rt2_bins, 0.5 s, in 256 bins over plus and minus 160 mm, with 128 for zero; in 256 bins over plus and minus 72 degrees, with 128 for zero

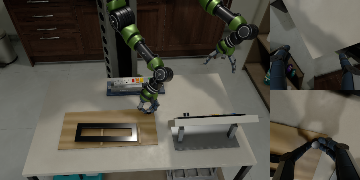R 602 -255 825, 0 0 -100, 21 98 0, 17, tips 0 -17 145, 12 16 146, -12 17 146. L 657 171 957, 0 0 -100, -86 -51 0, 126, tips 0 75 145, 12 -74 147, -12 -74 147. Base. Camera 1206 -717 1762, -59 37 -72, 55 83 -2

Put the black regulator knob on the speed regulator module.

0 116 126 164 128 108 130 252 128 130 127 128 125 127 128 125 126 128 128 128 128 128 128 0 128 128 128 128 128 128 128 128 128 128 128 128
